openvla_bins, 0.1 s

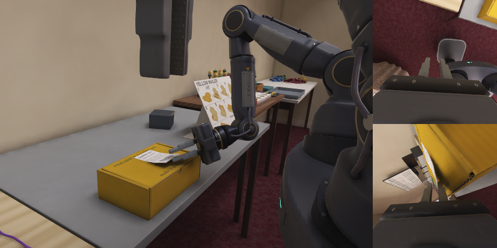R -33 87 722, -92 32 -21, 32 95 6, 14. L -16 -50 201, -5 96 28, 37 -24 90, 25. Base. Camera 396, 5 -96 -28

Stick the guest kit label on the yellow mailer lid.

135 124 129 128 128 128 33 128 128 128 128 128 128 58 128 128 128
